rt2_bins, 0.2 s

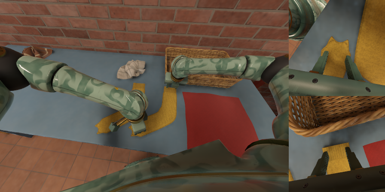R 499 -288 41, 27 -13 -95, -42 -91 1, 44. L 312 -24 38, -1 0 -100, 100 9 -1, 44. Base. Head -15 55. Camera 162 -19 499, 55 -15 -82, -26 -97 0

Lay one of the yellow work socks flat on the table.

0 132 126 119 128 128 128 154 128 128 121 128 128 129 153 128 128 128 128 128
